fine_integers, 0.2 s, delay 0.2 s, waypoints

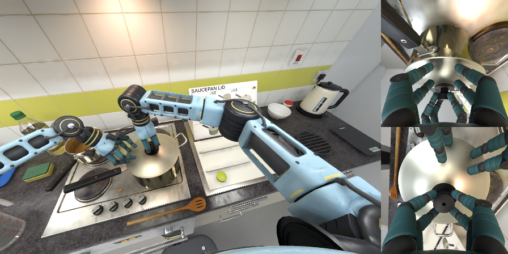R 486 55 194, 0 0 -100, 95 32 0, 24, tips 19 -21 131, 19 20 131, -19 16 131, -19 -17 131. L 487 146 166, -2 -57 -82, 100 -4 0, 37, tips 18 26 130, 19 -27 130, -19 -28 131, -19 28 131. Base. Camera 129 -21 622, 68 -19 -70, -26 -97 0
48619,5531,19367,18255,25565,-54,2443,1872,-2067,13086,1857,1996,13110,-1857,1636,13126,-1857,-1674,13146,48672,14558,16566,19155,18483,-5975,3727,1775,2599,12990,1857,-2748,12965,-1857,-2814,13066,-1857,2823,13075,0,0,0

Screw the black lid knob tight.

48794,5686,19345,25673,18124,-70,467,1872,533,11986,1857,-1504,11310,-1857,-1464,11326,-1857,1526,11346,48681,14555,15766,19160,18419,-6000,4118,1809,2823,13080,1857,-2810,13079,-1857,-2851,13072,-1857,2818,13064,8,-18,-1
